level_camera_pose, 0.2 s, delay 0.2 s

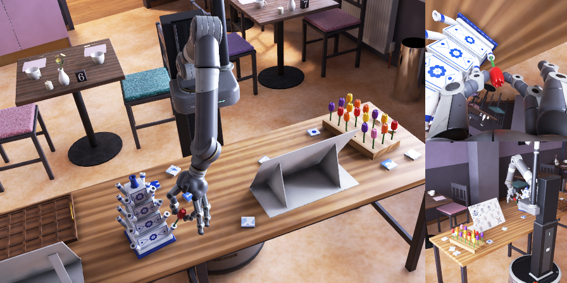R -232 1133 1088, -42 89 -19, 83 29 -47, 23, tips 0 -25 175, 30 95 176, 0 22 177, -30 100 175. Base. Camera 1296, -6 60 80, 99 10 0
R442783522458589481583529453023t500500500i500500500m500500500r500500500 B500500500

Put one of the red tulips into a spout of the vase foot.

R442783522458589481583529453031t500496500m500504500
